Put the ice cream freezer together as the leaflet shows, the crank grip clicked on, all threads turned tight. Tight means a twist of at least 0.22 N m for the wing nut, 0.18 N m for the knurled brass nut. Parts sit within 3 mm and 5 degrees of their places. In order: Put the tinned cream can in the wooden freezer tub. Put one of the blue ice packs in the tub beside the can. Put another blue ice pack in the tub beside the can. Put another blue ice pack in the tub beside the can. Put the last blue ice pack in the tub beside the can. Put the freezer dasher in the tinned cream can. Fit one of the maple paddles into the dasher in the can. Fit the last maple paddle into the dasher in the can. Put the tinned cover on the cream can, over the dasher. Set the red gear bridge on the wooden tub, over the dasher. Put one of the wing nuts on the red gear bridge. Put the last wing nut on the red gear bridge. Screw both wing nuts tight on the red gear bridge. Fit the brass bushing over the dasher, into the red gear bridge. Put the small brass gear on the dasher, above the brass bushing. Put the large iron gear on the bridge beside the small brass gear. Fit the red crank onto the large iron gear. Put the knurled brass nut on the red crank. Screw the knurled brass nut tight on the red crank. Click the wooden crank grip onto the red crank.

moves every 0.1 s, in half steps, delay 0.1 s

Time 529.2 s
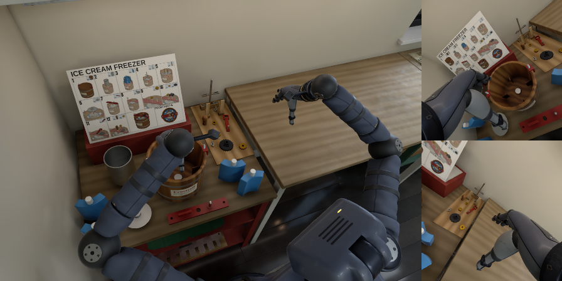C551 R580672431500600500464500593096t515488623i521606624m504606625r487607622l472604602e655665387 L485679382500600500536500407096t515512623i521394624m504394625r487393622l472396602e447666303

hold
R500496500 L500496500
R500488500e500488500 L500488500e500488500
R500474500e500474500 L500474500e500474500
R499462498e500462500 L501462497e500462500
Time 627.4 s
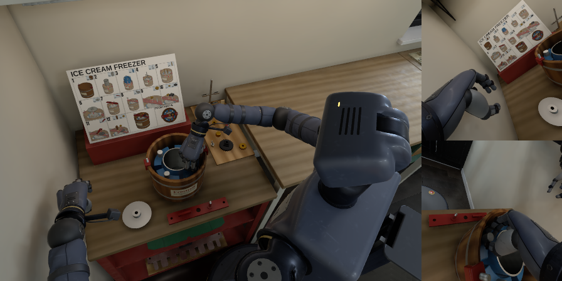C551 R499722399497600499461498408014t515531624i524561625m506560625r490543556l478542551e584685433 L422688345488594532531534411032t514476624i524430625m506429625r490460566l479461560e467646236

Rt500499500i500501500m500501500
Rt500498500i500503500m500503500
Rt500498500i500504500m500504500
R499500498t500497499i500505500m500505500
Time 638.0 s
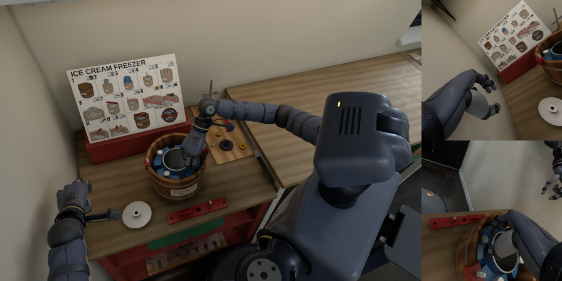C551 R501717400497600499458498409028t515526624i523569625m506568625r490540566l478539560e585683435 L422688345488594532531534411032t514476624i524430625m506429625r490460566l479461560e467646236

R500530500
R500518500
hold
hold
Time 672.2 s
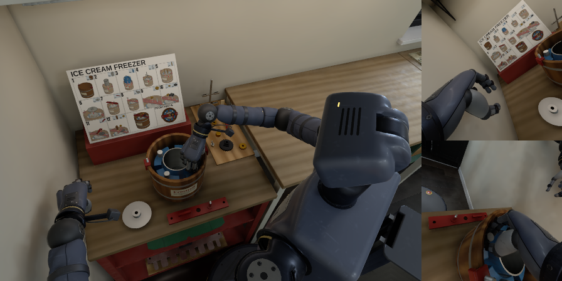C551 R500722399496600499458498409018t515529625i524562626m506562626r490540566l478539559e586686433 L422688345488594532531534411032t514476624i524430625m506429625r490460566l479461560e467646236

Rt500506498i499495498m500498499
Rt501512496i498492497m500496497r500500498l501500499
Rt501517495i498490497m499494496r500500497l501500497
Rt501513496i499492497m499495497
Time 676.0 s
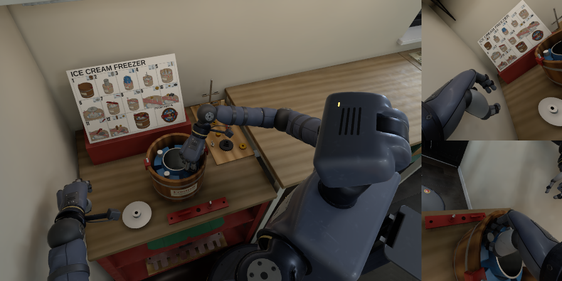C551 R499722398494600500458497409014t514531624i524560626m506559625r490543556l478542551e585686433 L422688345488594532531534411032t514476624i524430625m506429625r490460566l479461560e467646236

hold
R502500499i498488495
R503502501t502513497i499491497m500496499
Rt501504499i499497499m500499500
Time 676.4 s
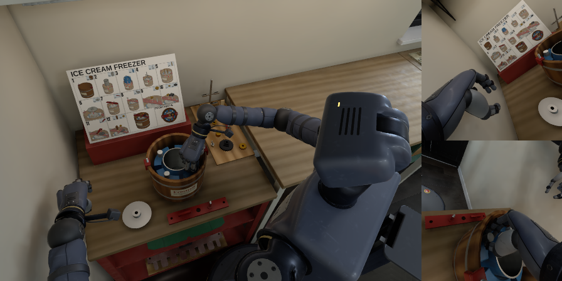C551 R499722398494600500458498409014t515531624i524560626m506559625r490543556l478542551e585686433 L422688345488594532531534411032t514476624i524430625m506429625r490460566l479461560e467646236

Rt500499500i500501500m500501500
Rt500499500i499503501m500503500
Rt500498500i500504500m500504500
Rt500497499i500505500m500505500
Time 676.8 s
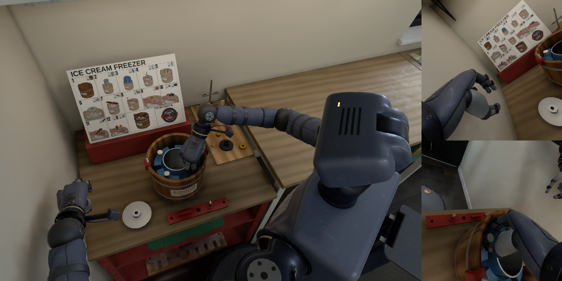C551 R499722398494600500458498409018t515528625i524561626m506560625r490543556l478542551e585686433 L422688345488594532531534411032t514476624i524430625m506429625r490460566l479461560e467646236

Rt500496499i500508499m500506500r500498503l500498504
Rt501497499i500506499m500505500r500497504l500499503
Ri500503499r500498506l501498506
Rl501499503
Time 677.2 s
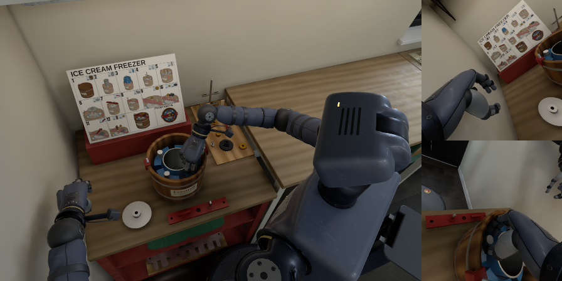C551 R499722398494600500458498409031t515522624i524568626m506567625r490541559l478540553e585686433 L422688345488594532531534411032t514476624i524430625m506429625r490460566l479461560e467646236

Rt501501500l500500502
Rm501501500r500500502l500500502
Rt500502500r500500502l500499502
Rr500500502l501499503
R502496499t500502500r500500502
R502482499t500502500r500500502e498486507
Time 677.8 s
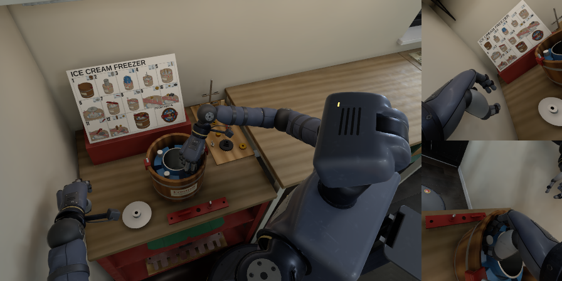C551 R499722398494600500458498409032t515522624i524569625m507569625r490540565l479539559e585686433 L422688345488594532531534411032t514476624i524430625m506429625r490460566l479461560e467646236

R500464500t500503500
R500450500
R500444500
R500450500t500501500
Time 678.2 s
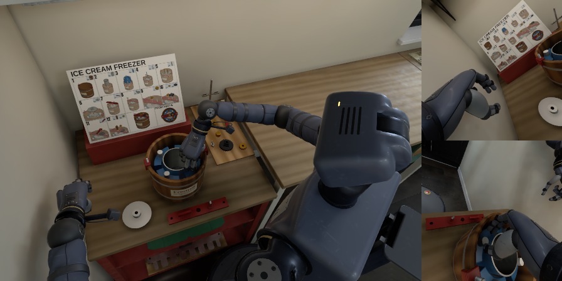C551 R499715398494600500458498409029t515524624i524569625m507569625r490540566l479539560e585683435 L422688345488594532531534411032t514476624i524430625m506429625r490460566l479461560e467645236

R500462500
R500478500
hold
hold
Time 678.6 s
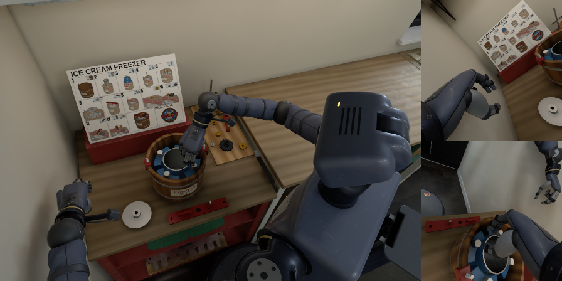C551 R499707398494600500458498409029t515525624i524569625m507569625r490540566l479539560e583680436 L422688345488594532531534411032t514476624i524430625m506429625r490460566l479461560e467645236

hold
R501522504499500498500t500498500i500502500m500502500
R503544508499500496500
R504552507498500494500
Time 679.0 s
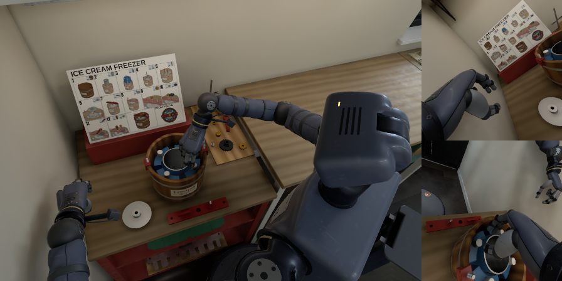C551 R499710398495600500458498409030t515524624i524570625m507570625r490540566l479539560e583680436 L422688345488594532531534411032t514476624i524430625m506429625r490460566l479461560e467645236

R503548508
R501544504
R501536502
R502522499
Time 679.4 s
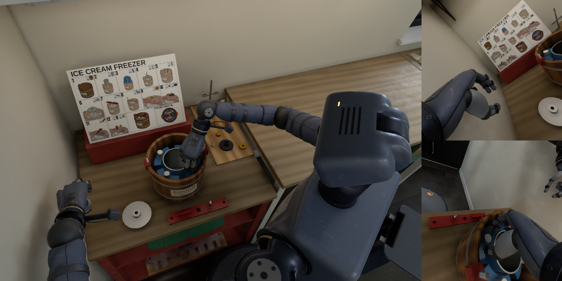C551 R500721400497600499458498409033t515523624i524571625m507570625r490540566l479539560e585685434 L422688345488594532531534411032t514476624i524430625m506429625r490460566l479461560e467645236

hold
R500500500
Rt500504500i500496500m500496500
Rt500505500m500495500
R500500500i500496500
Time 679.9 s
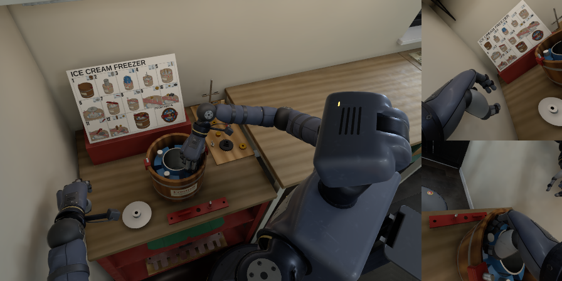C551 R500722400497600499458498409029t515525624i524569625m507569625r490540566l479539560e585685433 L422688345488594532531534411032t514476624i524430625m506429625r490460566l479461560e467645236

Rt500504500i500495500m500495500
Rt500503500m500495500
Rt500504500i500495500m500495500
Rt500499500i500495500m500495500
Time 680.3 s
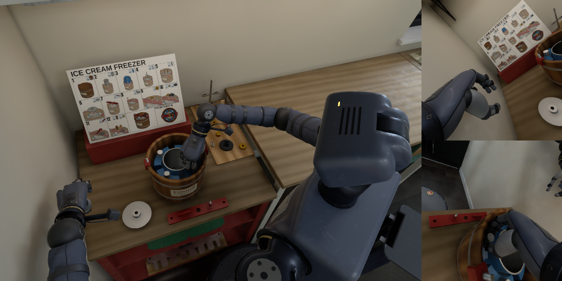C551 R500722400497600499458498409019t515529624i524563625m507562625r490540566l479539560e585685433 L422688345488594532531534411032t514476624i524430625m506429625r490460566l479461560e467645236

Ri500495500m499500500
Ri500497500
Rt500508498i499499499m500497498r500500499
Rt501512497i499496498m500494498r500500497l500500498
Rt500508499i499497499m500496499l501500497
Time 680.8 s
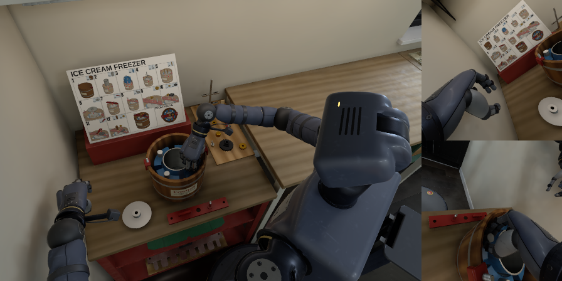C551 R500722399497600499458498409017t515528624i524560626m506561625r490540566l479539560e585685433 L422688345488594532531534411032t514476624i524430625m506429625r490460566l479461560e467645236

Rt501508499i499496499m500495499r500500497
Rt501509498i499495498m500495498r500500497l501501497
Rt501511497m500494498r500500497
Rr500500497l500500498
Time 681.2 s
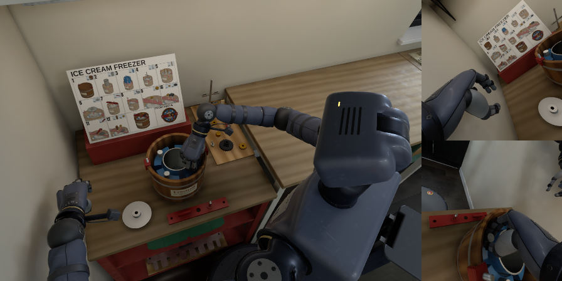C551 R500722400497600499458498409015t515530624i524560625m506560625r490540562l480539556e585685433 L422688345488594532531534411032t514476624i524430625m506429625r490460566l479461560e467645236

Rr500500497l500500498
Rl500500498
Rr500501497l500501498
hold
hold
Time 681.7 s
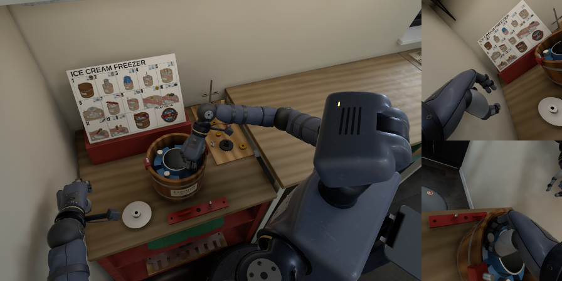C551 R500722400497600499458498409015t515530624i524560625m507560625r490541558l479540553e585685433 L422688345488594532531534411032t514476624i524430625m506429625r490460566l479461560e467645236

Rr499501499l500501499
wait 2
R501488497m499494497r500501499l500501499
R503474497
R503464497r500501499
R503456495t501513496i499495499m500493497
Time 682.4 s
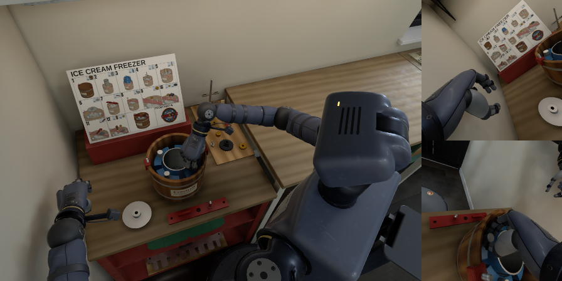C551 R500720399497600499458498409015t515530624i524560625m506560625r490542556l478542551e585685434 L422688345488594532531534411032t514476624i524430625m506429625r490460566l479461560e467645236

R501444496t501514496i499494499
R501430496501498502500t501515495i499494498m500492496
R501424496
R499424496500498500500
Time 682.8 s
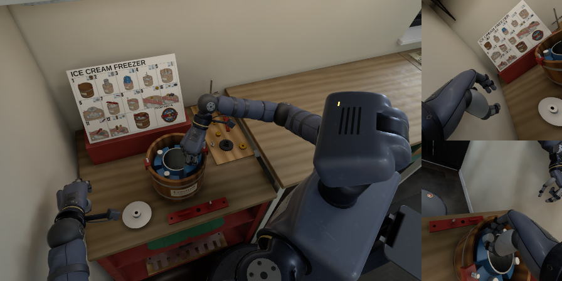C551 R500707398496600499459498409014t515531624i524560625m506560625r490543556l478542551e583679436 L422688345488594532531534411032t514476624i524430625m506429625r490460566l479461560e467645236

R499424496500498500500
R499422498500496500500e481460513
R501424497
R501426496501498502500
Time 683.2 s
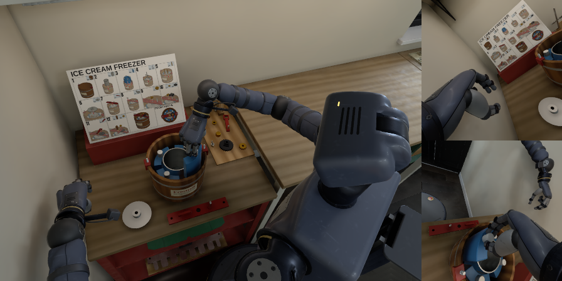C551 R500690398496600499461498408014t516531624i524560625m506560625r490543556l478542551e578671438 L422689345488594532531534411032t514476624i524430625m506429625r490460566l479461560e467646236

R501434496
R499446498500498500500
R499468498
hold
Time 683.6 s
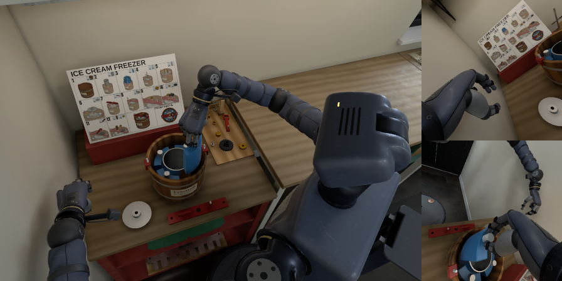C551 R500678397496600500462498407014t516531624i524560625m506560625r490543556l478542551e575666439 L422688345488594532531534411032t514476624i524430625m506429625r490460566l479461560e467646236

hold
hold
R502498499501500502500
R502500499
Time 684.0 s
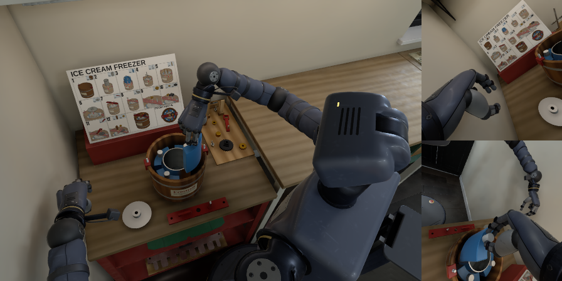C551 R500678397496600499462498407014t516531624i524560625m506560625r490543556l478542551e575666439 L422688345488594532531534411032t514476624i524430625m506429625r490460566l479461560e467646236

R500512500
R500526500500498500500
R502536499
R502542499501498502500
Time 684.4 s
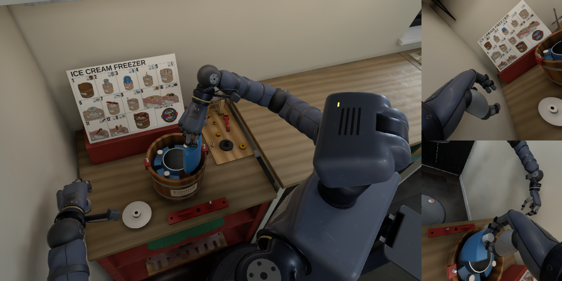C551 R500681397495600500463498407014t516531624i524560625m506560625r490543556l478542551e576668439 L422688345488594532531534411032t514476624i524430625m506429625r490460566l479461560e467646236

R500552500
R500562500
R500570500
R498574501
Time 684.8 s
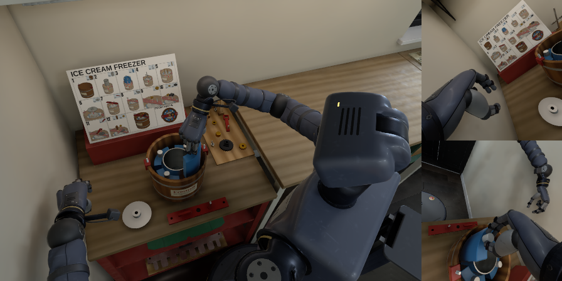C551 R500694397495600500464498407014t516531624i524560625m506560625r490543556l478542551e580676437 L422688345488594532531534411032t514476624i524430625m506429625r490460566l479461560e467646236

R498576501t500514495
R498574501
R500564500
R500552500
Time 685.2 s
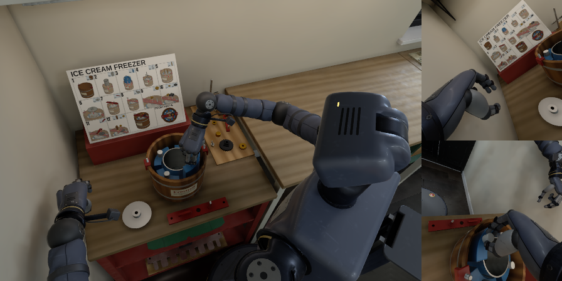C551 R499709398495600500464498407014t515531624i524560625m506560625r490543556l478542551e582681435 L422688345488594532531534411032t514476624i524430625m506429625r490460566l479461560e467646236

R500534500
R500520500
R500512500
R500512500
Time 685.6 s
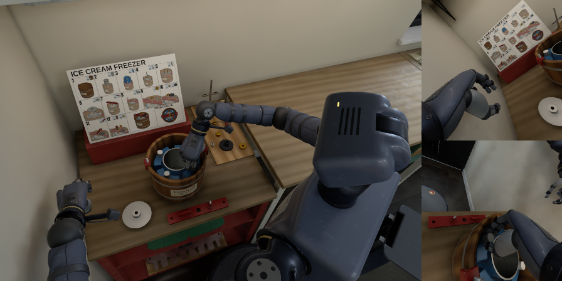C551 R499718398495600500464498407014t515531624i524560625m506560625r490543556l478542551e583685433 L422688345488594532531534411032t514476624i524430625m506429625r490460566l479461560e467646236

hold
R502500499
hold
hold
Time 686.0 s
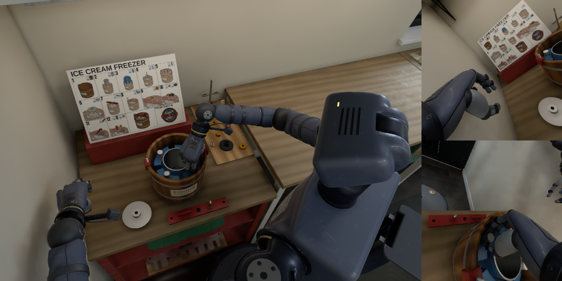C551 R499720398495600500464498407014t515531624i524560625m506560625r490543556l478542551e584686433 L422688345488594532531534411032t514476624i524430625m506429625r490460566l479461560e467646236

hold
hold
R500500500
R500502500
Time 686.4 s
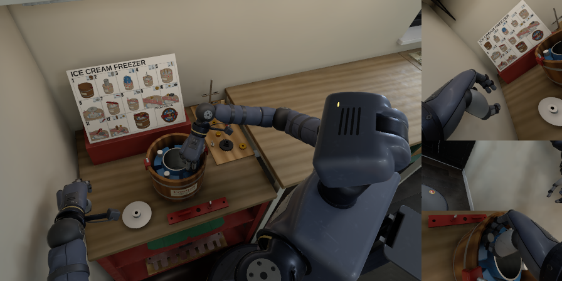C551 R499720398495600500464498407014t515531624i524560625m506560625r490543556l478542551e584686433 L422688345488594532531534411032t514476624i524430625m506429625r490460566l479461560e467646236

R501502497t499514496i499495499m500491496e499494503
R502502499
R500502500
R500504500
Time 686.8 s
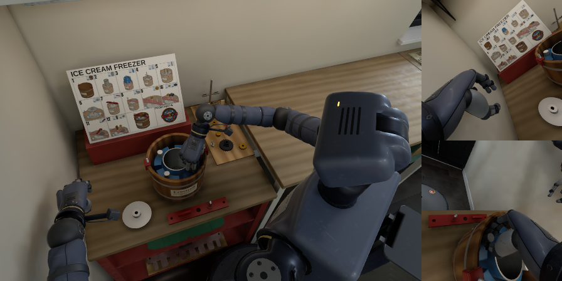C551 R499721398495600500464498407014t515530624i524560625m506560625r490543556l478542551e584685433 L422688345488594532531534411032t514476624i524430625m506429625r490460566l479461560e467645236

hold
hold
hold
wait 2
R502502499t500508498i500498499m499496498
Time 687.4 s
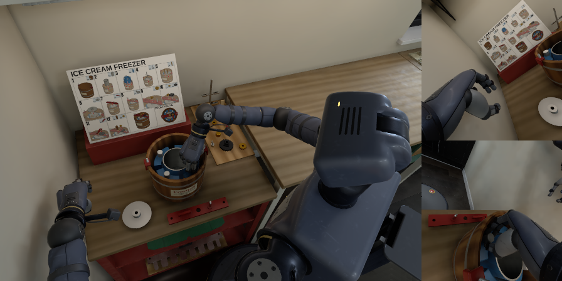C551 R499722398494600500464498407014t515530624i524559625m507560625r490543556l478542551e584685433 L422688345488594532531534411032t514476624i524430625m506429625r490460566l479461560e467646236

Rt500501500i500499500m500499500
R499502498t500499500i500502500m500502500
Rt500498500i500503500m501503500
Rt500497500i500505500m500505500
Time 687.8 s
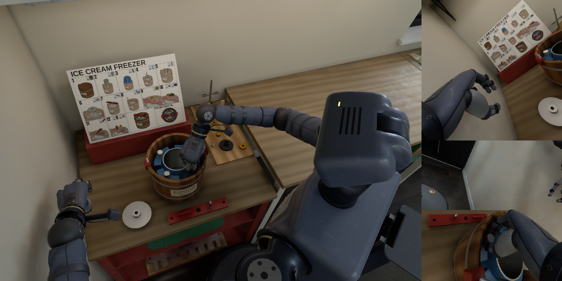C551 R499722398494600500464498407019t514527624i524561625m507561625r490543556l478542551e584685433 L422688345488594532531534411032t514476624i524430625m506429625r490460566l479461560e467646236

Rt500494499i500509500m500509500r500499502l500499501
Ri500508500r500498506l501497503
Rt500497499r500499504l500499504
Rt501499500r500499503l500499503
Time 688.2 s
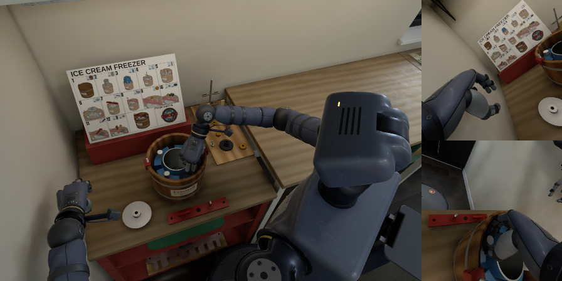C551 R499722398494600500464498407033t515521624i524569625m507569625r490541559l478540553e584685433 L422688345488594532531534411032t514476624i524430625m506429625r490460566l479461560e467646236

Rt501502501r500499505l501499505
Ri500502501
Rr500500504l501500504
hold
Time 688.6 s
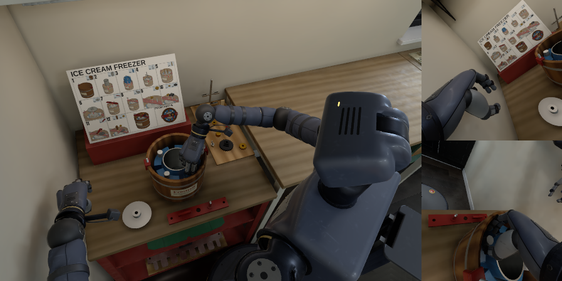C551 R499722398495600500464498407034t515522625i524571626m507570625r490540565l479539558e584685433 L422688345488594532531534411032t514476624i524430625m506429625r490460566l479461560e467646236

Rt500502500r500500501
hold
Ri500499499
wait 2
R501500504499504498500t500503499
R502500506499506496500t500507499i500498500m500498500r500500499l500500499
R503500508499508496500t501512498i499495500m500495499r500500497l500500497
R503500508499508498500t501515496i499493499m499493498
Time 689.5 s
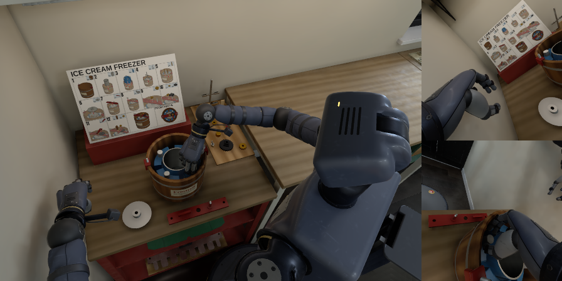C551 R499722398496600500461498408030t515525624i524570625m507570625r490540566l479539559e584685433 L422688345488594532531534411032t514476624i524430625m506429625r490460566l479461560e467646236

Rr500500497l501500497
R501498502t501511497i500494499m500495499r500500497l501501498
Rl501501498
Rm500496499r500500497l500500498
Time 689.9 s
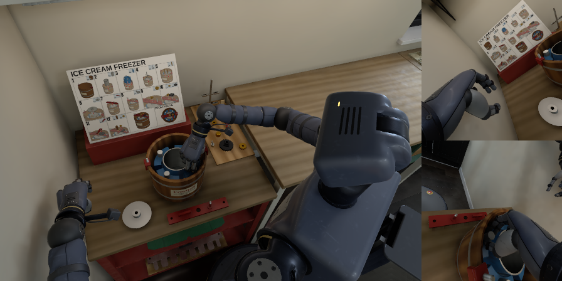C551 R500722399497600499458498409016t516534622i524565625m506564624r490540561l479540555e585685434 L422688345488594532531534411032t514476624i524430625m506429625r490460566l479461560e467646236

Rt501510497i499493498m500495499l500500498
Rt501511497r500501497l500500498
Rt500506499i499496499m500498500l500501498
hold
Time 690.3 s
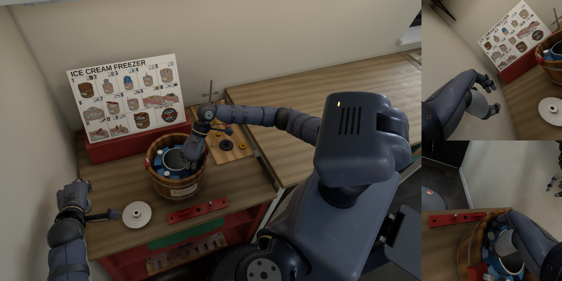C551 R500722400497600499458498409015t516533623i524564625m506563624r490540558l479540553e585685434 L422688345488594532531534411032t514476624i524430625m506429625r490460566l479461560e467646236

Rt501507498r499501498l500501499
Rt501509498i499495499m500497499l500501499
hold
Rr500502499
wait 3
R501494497
R503490497
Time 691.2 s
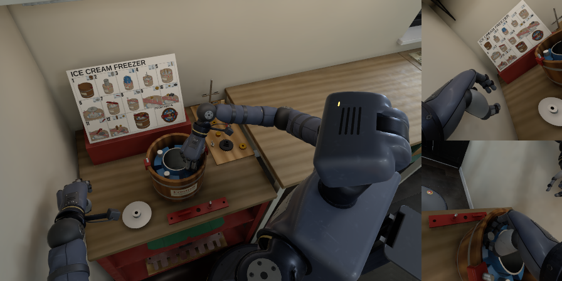C551 R500722400497600499458498409015t516533624i523564625m506563624r490543556l478542551e585685434 L422688345488594532531534411032t514476624i524430625m506429625r490460566l479461560e467646236

R501488496500498500500t501509497
R500486494501496502500t501511496i499494498m500495498
R499492492501492504500t501513496i499493498
R500494494501492504500m500494498
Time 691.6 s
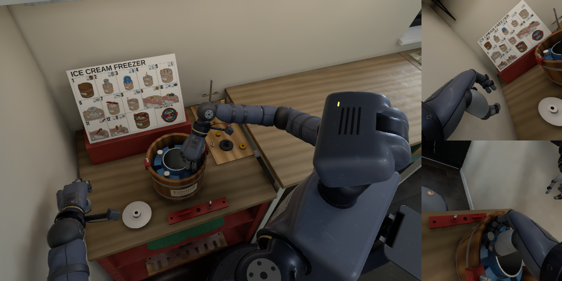C551 R500720398495600500461498408015t516534624i523564625m506563625r490543556l478542551e585685434 L422688345488594532531534411032t514476624i524430625m506429625r490460566l479461560e467646236

R499500496501494502500t501513496i499492498
R499504498
R500506500
R500506500
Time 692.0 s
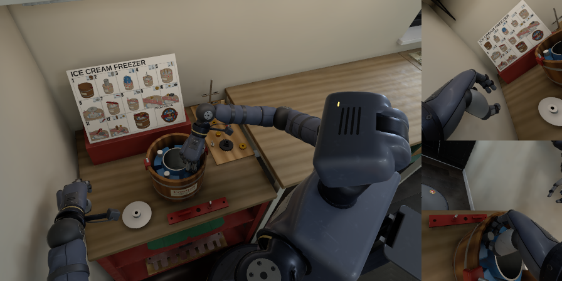C551 R500721398495600500464498407015t516534624i523564625m506563625r490543556l478542551e584685433 L422688345488594532531534411032t514476624i524430625m506429625r490460566l479461560e467646236

R500504500
R502504499
hold
hold
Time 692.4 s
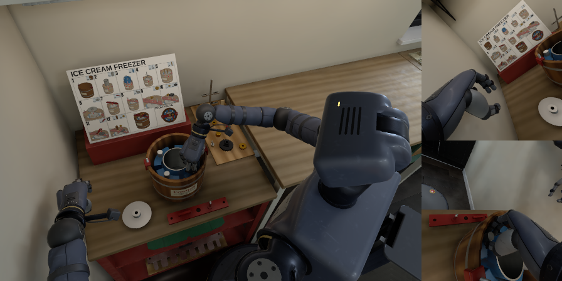C551 R500722398495600500464498407015t516533624i523563625m506562625r490543556l478542551e584685433 L422688345488594532531534411032t514476624i524430625m506429625r490460566l479461560e467645236

hold
Rt502511496i499494498
Rt501508498i500495499m500496499
Rt501506498i500496499m500498499
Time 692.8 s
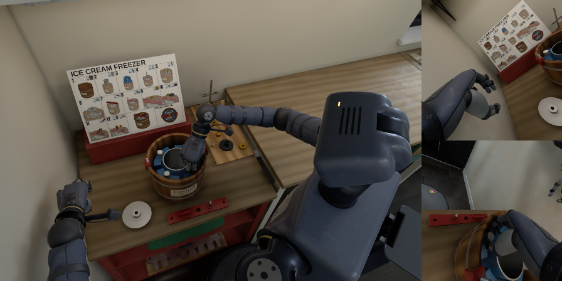C551 R500722398495600500464498407015t516533624i523563625m506562625r490543556l478542551e584685433 L422688345488594532531534411032t514476624i524430625m506429625r490460566l479461560e467646236

Rt501505499i500498500m500499500
Rt500505499r500500501l500500501
Rt500504500m499500500r500499502l501499502
Rt500504499i499499499r500499503
Rt500504499r500499503l501499502
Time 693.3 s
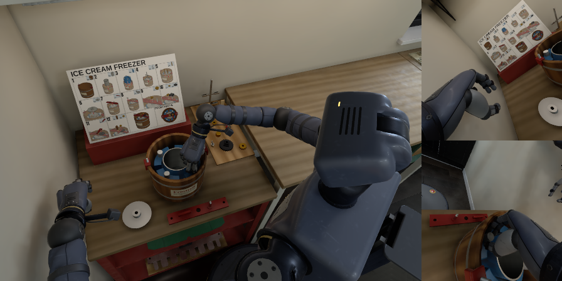C551 R500722398495600500464498407017t516531625i524563626m506562625r490542557l478541552e584685433 L422688345488594532531534411032t514476624i524430625m506429625r490460566l479461560e467646236

Rt500504499l500499502
Rt500503499i501500500m501500500r500499502
Rl500500501
Rr500500502l501500501
R497504499t500502499r500500501
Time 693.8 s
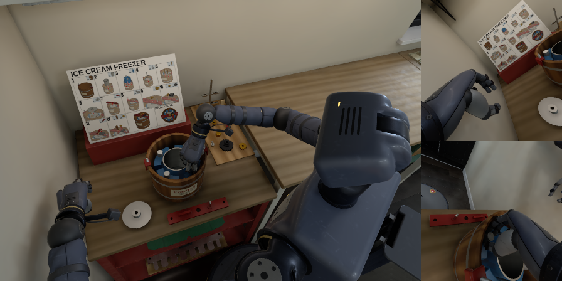C551 R500722398495600500464498407017t516531624i524563625m506562625r490541560l478540555e584685433 L422688345488594532531534411032t514476624i524430625m506429625r490460566l479461560e467646236

R499502498t500501500r500500499l500499500
Rt500499500i500501500m500501500r500500499l499500499
Rt500499500i500502500m500502500
Ri500501500m500501500
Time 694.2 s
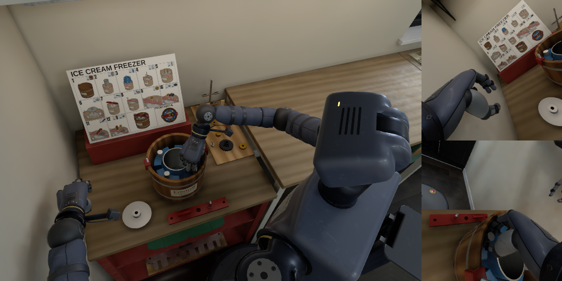C551 R500722398495600500464498407019t516529624i524564625m507563625r490541560l478540555e584686433 L422688345488594532531534411032t514476624i524430625m506429625r490460566l479461560e467646236

Rt500499500i500502500m500502500
R500498500t500496500i500507500m500506500r500500501l501500501
Rt500496499i500508500r500500502l501499502
Rt499497499i500508500r500499504l501499504
